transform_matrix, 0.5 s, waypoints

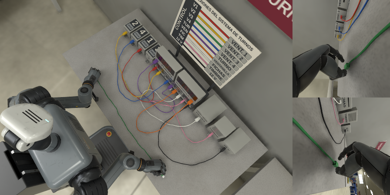R 306 -358 849, -3 -70 -71, 94 -27 22, 13, tips 17 26 123, 25 67 125, 6 44 75, -13 40 66. L 328 379 848, 2 70 -71, -94 -23 -25, 13, tips 17 -27 123, 25 -68 124, 6 -44 75, -13 -40 67. Base. Camera 289 -247 1982, 18 24 -95, 80 -60 0
right matrix: 0.346 0.938 -0.028 0.306 0.663 -0.265 -0.700 -0.358 -0.664 0.224 -0.714 0.849; gripper: 0.013; thumb: 0.017 0.026 0.123; index: 0.025 0.067 0.125; middle: 0.006 0.044 0.075; ring: -0.013 0.040 0.066
left matrix: 0.337 -0.941 0.020 0.328 -0.674 -0.226 0.703 0.379 -0.657 -0.250 -0.711 0.848; gripper: 0.013; thumb: 0.017 -0.027 0.123; index: 0.025 -0.068 0.124; middle: 0.006 -0.044 0.075; ring: -0.013 -0.040 0.067
base: 0.000 0.000 0.000

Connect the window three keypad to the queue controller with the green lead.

right matrix: 0.345 0.938 -0.032 0.306 0.662 -0.267 -0.700 -0.358 -0.665 0.220 -0.713 0.834; gripper: 0.000; thumb: 0.018 0.043 0.119; index: 0.024 0.050 0.120; middle: 0.006 0.044 0.071; ring: -0.013 0.040 0.064
left matrix: 0.327 -0.945 0.032 0.327 -0.681 -0.212 0.701 0.378 -0.655 -0.251 -0.712 0.834; gripper: 0.006; thumb: 0.017 -0.035 0.121; index: 0.025 -0.060 0.123; middle: 0.006 -0.044 0.073; ring: -0.013 -0.040 0.065
